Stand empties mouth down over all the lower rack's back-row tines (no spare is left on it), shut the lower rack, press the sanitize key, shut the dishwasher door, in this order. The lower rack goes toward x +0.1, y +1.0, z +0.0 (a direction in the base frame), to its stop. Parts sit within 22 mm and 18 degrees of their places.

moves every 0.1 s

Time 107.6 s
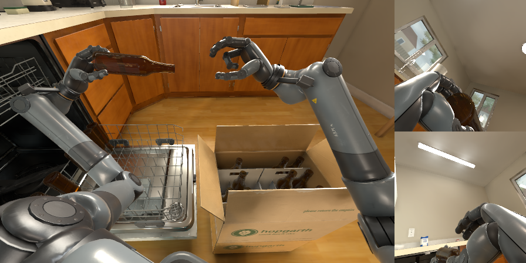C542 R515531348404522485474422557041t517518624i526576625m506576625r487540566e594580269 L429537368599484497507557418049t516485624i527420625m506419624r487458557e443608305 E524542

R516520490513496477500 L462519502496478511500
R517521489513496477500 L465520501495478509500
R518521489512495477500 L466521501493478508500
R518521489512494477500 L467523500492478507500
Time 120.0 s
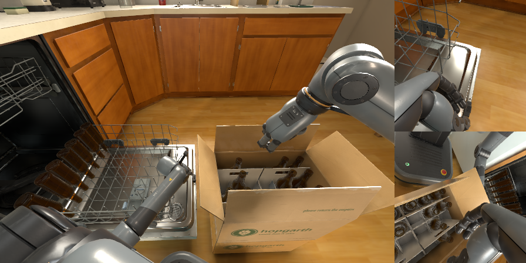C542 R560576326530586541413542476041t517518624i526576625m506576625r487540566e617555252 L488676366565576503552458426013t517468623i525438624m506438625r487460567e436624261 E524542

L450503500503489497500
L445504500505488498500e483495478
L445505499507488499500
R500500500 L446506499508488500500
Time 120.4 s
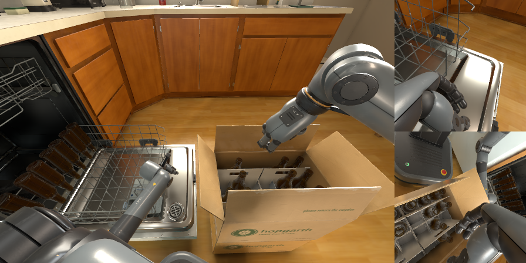C542 R560576326530586541413542476041t517518624i526576625m506576625r487540566e617555252 L467676367564575518563463431013t517468623i525438624m506438625r487460567e430623253 E524542

L446506499510488500500
L446506499511488501500
L445507498512488502500e501498480
L445506499513488502500e498497484
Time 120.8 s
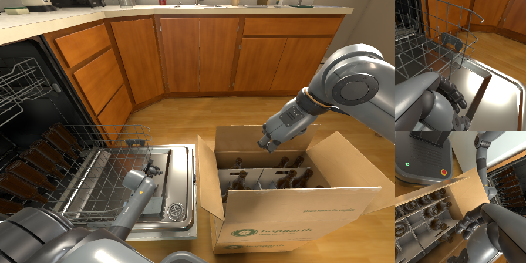C542 R560576325530586541413542476041t517518624i526576625m506576625r487540566e617555252 L445677368556573539574476437013t517468623i525438624m506438625r487460567e429622245 E524542

L445506500513487502500e499498488
L446507500513487502500e502499492
L447505500513487503500e512503496
L447503501512487503500
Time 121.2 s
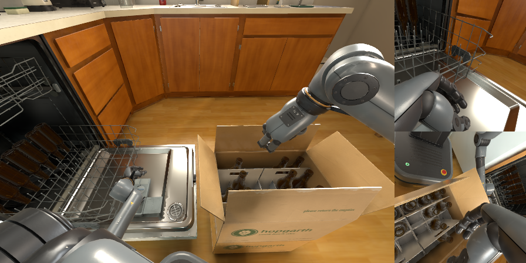C542 R560576325530586541413542476041t517518624i526576625m506576625r487540566e617555252 L422679370544567560585491449013t517468623i525438624m506438625r487460567e430621242 E524542

L446502501512487503500
L446503499511487503500
L446504498510487502500
L447504498509486502500
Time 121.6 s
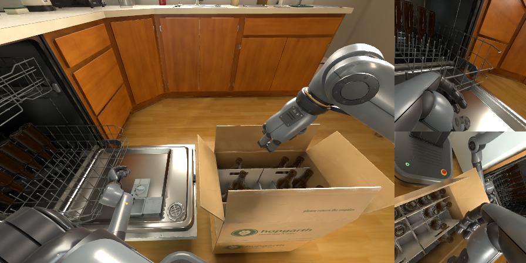C542 R560576325530586541413542476041t517518624i526576625m506576625r487540566e617555252 L400679371529558576593501463013t517468623i525438624m506438625r487460567e443625249 E524542

L447503498508486502500
L449502498506487501500
L448502497505487501500
L447501497504487500500
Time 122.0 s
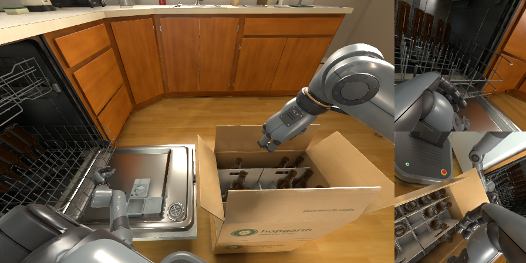C542 R560576325530586541413542476041t517518624i526576625m506576625r487540566e617555252 L377680372513551585598506482013t517468623i525438624m506438625r487460567e450625266 E524542

L448500498503488500500
L448498499501489499500
L449498498499489498500
L450498497498490497500m500499500
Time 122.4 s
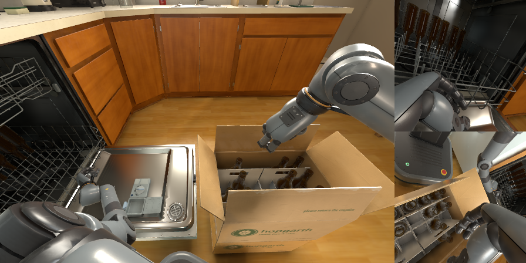C542 R560576325530586541413542476041t517518624i526576625m506576625r487540566e617555252 L355680371499548587600505499012t517468623i525438624m506439624r487460567e442621280 E524542

L453498496497491496500
L460498496497493496500
L468498497497494496500m500499500
L478499498497496497500
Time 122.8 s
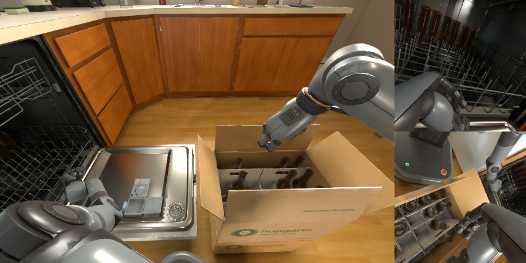C542 R560576325530586541413542476041t517518624i526576625m506576625r487540566e617555252 L338679370492552585600499510013t517468623i525438624m506438625r487460567e431615289 E524542

L486498499498498498500
L494499499499499498500
L497499500
hold
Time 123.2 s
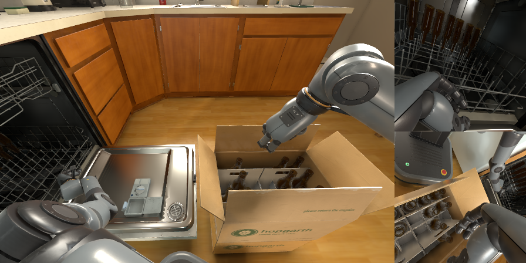C542 R560576325530586541413542476041t517518624i526576625m506576625r487540566e617555252 L334679370492553584599497512013t517468623i525438624m506438624r487460567e428613290 E524542

hold
hold
L499500500
L497500500
